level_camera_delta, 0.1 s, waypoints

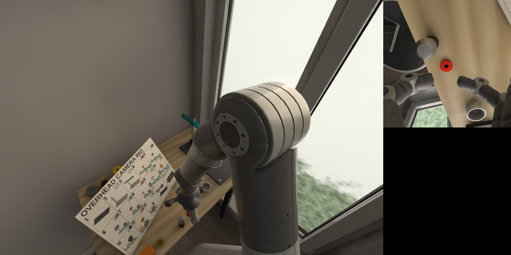R -11 772 310, 0 100 0, -37 0 93, 38, tips 0 -34 159, 30 119 162, 0 27 159, -30 123 158. Base. Camera 831, 0 65 76, 100 0 0

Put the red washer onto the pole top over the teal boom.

R500503500500500500501t500503498i500505496m500503501r500501499 B501500500
